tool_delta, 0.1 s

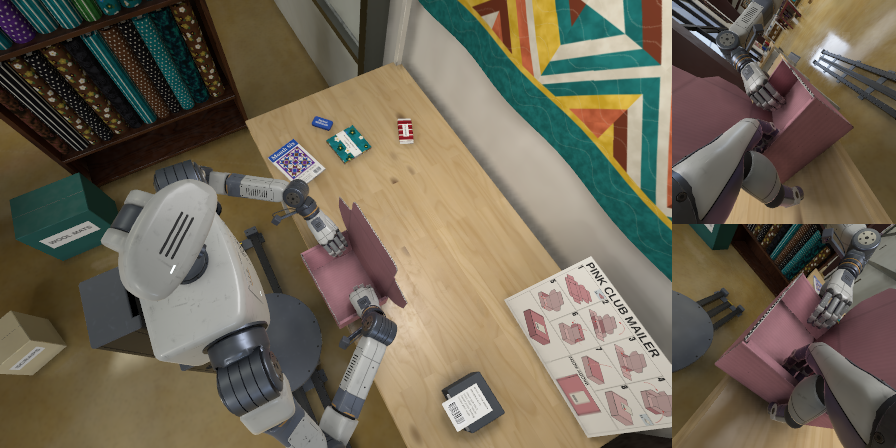R 59 1202 240, 16 98 7, -48 2 88, 45, tips 15 17 124, 21 77 126, 4 77 125, -13 78 121, -28 79 110. L -45 1187 447, 32 95 -4, -48 20 86, 68, tips 15 -5 124, 21 -89 125, 4 -89 125, -12 -89 122, -28 -90 109. Base. Camera 2021, -2 92 40, 100 2 0

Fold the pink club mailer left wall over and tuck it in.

R502500511502500500485t501510499i500499500m500499500r500500500l500500500 L505503507491507502498t500500500i500504501m500501500r500500500l500500500 B500500500
